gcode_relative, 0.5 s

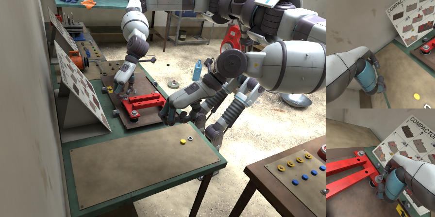R 704 13 50, 0 0 -100, 86 50 0, 12, tips 24 36 133, 26 83 136, 9 54 93. L 648 418 175, 0 0 -100, -100 8 -1, 16, tips 24 -33 133, 26 -84 135, 9 -54 93. Base. Camera 979 855 608, -43 -70 -57, -89 44 12

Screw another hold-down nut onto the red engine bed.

T1 G91 G1 X-13.4 Y24.6 Z-0.1 A0.0 B0.0 C0.0 S10.6
T1 M100 (thumb) 0.5 1.0 0.0
T2 G91 G1 X0.0 Y0.0 Z0.0 A0.0 B0.0 C0.0 S15.7
M100 (base) -0.1 -0.3 0.0
